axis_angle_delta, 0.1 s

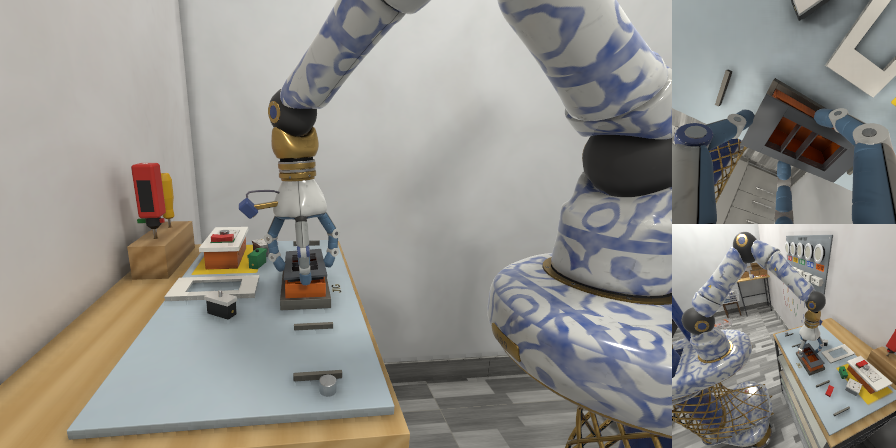R 478 -156 71, -6 4 -100, -1 -100 -4, 77, tips 0 -46 146, 41 23 146, -40 23 147. Base. Camera 495 409 302, -12 -96 -27, -99 12 1

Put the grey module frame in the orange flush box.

position: 0.3 -0.3 -0.1; rotation: -0.65 -0.76 0.02 0.5; gripper: 6.2; thumb: 0.0 0.8 -0.1; index: -1.5 -0.6 -0.2; middle: 1.5 -0.6 -0.2
base: 0.0 0.0 0.0
